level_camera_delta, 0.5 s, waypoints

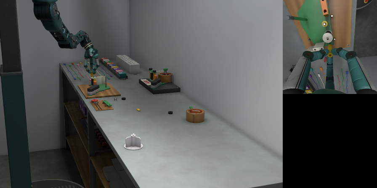R -334 617 2755, 1 100 1, -93 0 38, 9, tips 0 -11 151, 11 6 152, -12 7 152. Base. Camera 1526, 0 27 96, 100 0 0

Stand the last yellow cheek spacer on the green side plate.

R501530501500500500491t499509496i488495494m513491492 B500500499
